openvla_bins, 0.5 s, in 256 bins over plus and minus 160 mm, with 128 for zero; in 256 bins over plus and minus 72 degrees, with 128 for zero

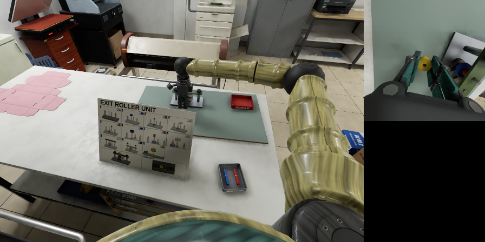R 8 -98 987, 1 70 72, 14 -71 69, 27. Base. Head -24 46. Camera 723, 0 -70 -72

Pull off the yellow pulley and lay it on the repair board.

128 154 154 128 128 128 2 128 128 128 128 128
